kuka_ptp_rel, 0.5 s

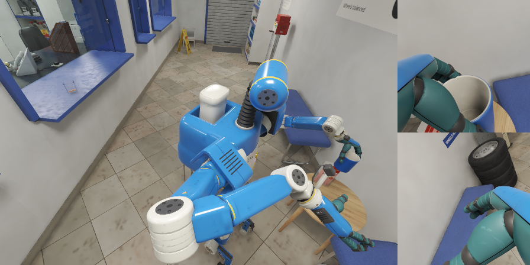R joints -29 116 60 145 -115 58 -11, 470 -166 1178, 63 69 -35, 64 -72 -28, 96, tips 15 -12 123, 21 106 124, 4 106 125. L joints 7 57 12 127 41 -87 77, 534 378 973, 37 -32 -87, -71 -70 -4, 72, tips 15 0 125, 21 -86 126, 4 -88 126. Torso joints 544. Base. Camera 229 -606 1665, -42 63 -66, 81 59 4

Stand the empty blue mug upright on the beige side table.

R: PTP_REL {A1 -0.64, A2 0.10, A3 0.60, A4 -0.30, A5 0.05, A6 -0.06, A7 -0.19}
L: PTP_REL {A1 0.01, A2 0.16, A3 0.10, A4 0.18, A5 0.18, A6 -0.16, A7 0.15}
L: GRIP(56.9)
SET_torso({t1 -46.2})
